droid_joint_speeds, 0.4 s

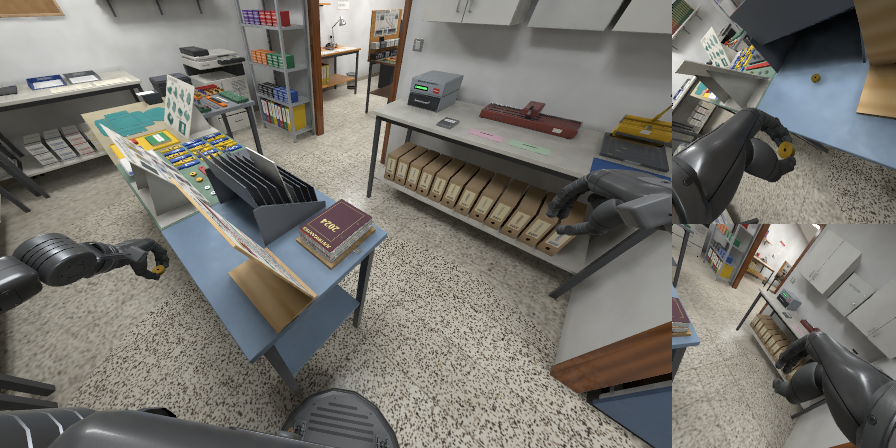R joints 128 89 -102 139 -115 71 -126, 386 -321 342, 34 -1 -94, 94 -2 34, 14, tips 15 32 124, 23 61 125, 6 62 126, -10 40 66, -22 39 59. L joints 99 107 -115 115 58 -43 37, 333 523 95, 1 1 -100, -97 -26 -1, 19, tips 15 -29 124, 24 -63 125, 6 -64 125, -10 -41 57, -22 -41 51. Torso joints 375. Base. Head 8 45. Camera 70 12 600, 70 10 -71, 14 -99 0

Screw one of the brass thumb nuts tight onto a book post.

[0.00, 0.00, 0.00, 0.00, 0.00, 0.00, 0.00, 0.85, 0.000, 0.000, 0.000, 0.000, 0.000, 0.000, 0.000, 0.000, 0.000, 0.000, 0.000, 0.000, 0.000, 0.000, 0.000, -0.01, 0.15, 0.05, 0.11, 0.01, -0.06, -0.06, 0.96, 0.000, 0.007, 0.003, 0.000, 0.001, 0.002, 0.001, 0.001, 0.002, -0.001, -0.002, -0.002, 0.000, 0.000, 0.000, 0.000, 0.000, 0.000, 0.000, 0.00, 0.00]
